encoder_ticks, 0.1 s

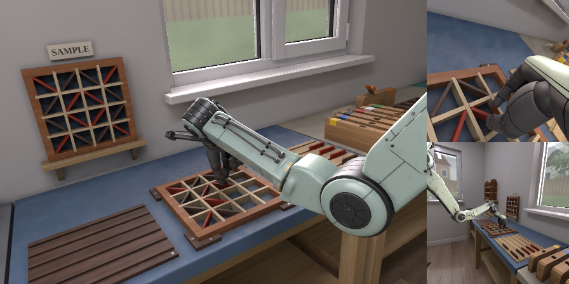R joints 21 25 85 -39 -92 65, 600 -338 40, 2 -8 -100, -7 -99 8, 5, tips 19 39 149, 21 74 150, 8 53 89, -13 48 79. Torso joints 622. Base. Camera 319 378 449, 36 -86 -37, -93 -36 -9
2290,2332,3010,1606,998,2791,5,19,39,149,21,74,150,8,53,89,-13,48,79,622,0,0,2048

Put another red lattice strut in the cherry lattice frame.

2326,2308,3072,1635,1010,2704,5,20,39,149,21,74,151,8,53,89,-13,48,79,622,0,0,2048
